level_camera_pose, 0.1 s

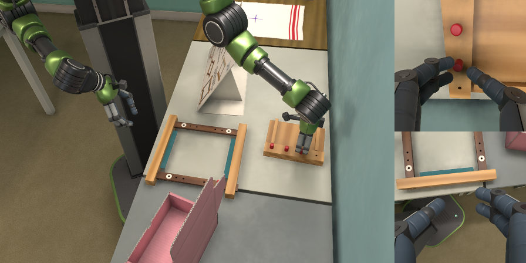R -268 819 772, 46 87 -20, -26 -8 -96, 40, tips 0 -29 145, 12 28 147, -12 28 146. L 292 954 732, -4 99 -9, 38 10 92, 16, tips 0 17 145, 12 -16 146, -12 -16 146. Base. Camera 1008, -5 76 65, 100 6 0
R433705443546587480474492404040t500500500i500500500m500500500 L573739433496599491538510592016t500500500i500500500m500500500 B500500500

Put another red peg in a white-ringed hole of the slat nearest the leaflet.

L573741433496599491537510592010t500496500i500504500m500504500
